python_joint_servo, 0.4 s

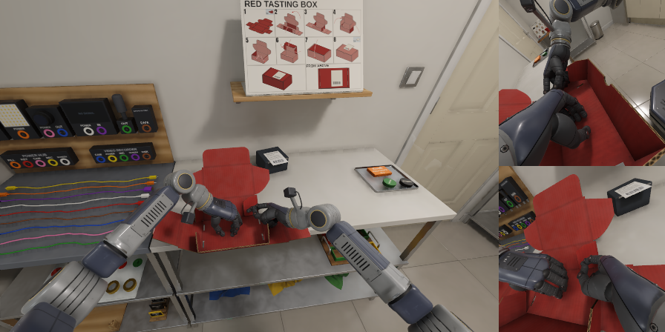R joints 55 44 -77 91 70 -50 47, 537 -72 857, -8 84 -54, 97 -5 -23, 0, tips 32 78 94, 29 108 122, 6 40 64, -10 38 58, -22 38 54. L joints 18 60 -60 62 83 -80 -54, 529 13 836, -8 -2 -100, -2 100 -1, 16, tips 15 -32 123, 21 -63 125, 4 -63 124, -12 -66 122, -28 -68 109. Torso joints 519. Base. Head -7 36. Camera 119 -11 1397, 81 -10 -58, -12 -99 0
right.servo_j([0.959, 0.761, -1.341, 1.584, 1.214, -0.873, 0.827])
right.gripper.move(0.000)
right.move_thumb(0.032, 0.078, 0.094)
right.move_index(0.029, 0.108, 0.122)
right.move_middle(0.006, 0.040, 0.064)
right.move_ring(-0.010, 0.038, 0.058)
right.move_little(-0.022, 0.038, 0.054)
left.servo_j([0.312, 1.055, -1.056, 1.090, 1.450, -1.393, -0.946])
left.gripper.move(0.016)
left.move_thumb(0.015, -0.032, 0.123)
left.move_index(0.021, -0.063, 0.125)
left.move_middle(0.004, -0.063, 0.124)
left.move_ring(-0.012, -0.066, 0.122)
left.move_little(-0.028, -0.068, 0.109)
torso.move(0.519)
base.move(0.000, 0.000, 0.000)
head.move(-0.120, 0.621)

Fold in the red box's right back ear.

right.servo_j([1.050, 0.820, -1.240, 1.432, 1.615, -1.071, 0.380])
right.move_index(0.029, 0.109, 0.122)
right.move_ring(-0.010, 0.038, 0.059)
right.move_little(-0.022, 0.037, 0.055)
left.servo_j([0.311, 1.048, -1.062, 1.074, 1.444, -1.394, -0.953])
left.gripper.move(0.021)
left.move_thumb(0.015, -0.030, 0.124)
left.move_index(0.021, -0.064, 0.125)
left.move_middle(0.004, -0.064, 0.125)
